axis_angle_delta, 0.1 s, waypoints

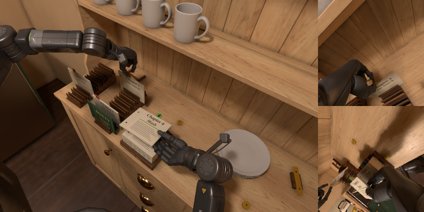R 480 -45 154, -12 99 6, 12 8 -99, 1, tips 16 37 124, 21 54 125, 4 52 125, -12 49 122, -28 50 110. L 568 247 192, 9 1 -100, -98 -16 -9, 5, tips 15 -33 124, 16 -61 125, 6 -44 74, -10 -40 66, -21 -39 59. Base. Camera 219 -300 726, 45 47 -76, 75 -66 3

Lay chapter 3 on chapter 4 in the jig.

right position: 0.1 0.0 -0.8; rotation: 0.24 -0.91 0.34 0.6; gripper: 0.1; thumb: 0.0 1.3 -0.5; index: 0.0 -0.8 -0.3; middle: 0.0 -0.3 -0.1; ring: 0.0 -0.1 -0.1; little: 0.0 0.1 0.0
left position: 0.1 -0.1 -1.5; rotation: 0.24 0.43 0.87 0.4; gripper: 0.5; thumb: 0.0 0.0 0.0; index: 0.0 0.0 0.0; middle: 0.0 0.0 0.0; ring: 0.0 0.0 0.0; little: 0.0 0.0 0.0
base: 0.0 0.0 0.0
